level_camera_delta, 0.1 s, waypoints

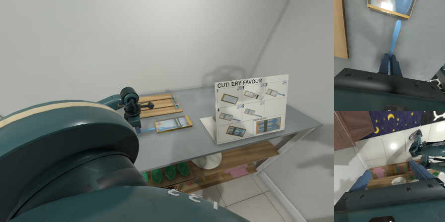R 521 319 -244, -5 98 17, -96 -1 -27, 107. L -150 450 381, 0 100 0, 25 0 -97, 8. Base. Head 45 40. Camera 485, 0 64 77, 100 0 0

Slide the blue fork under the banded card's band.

R501501499 L500515500499500501492 B500500500 E497500
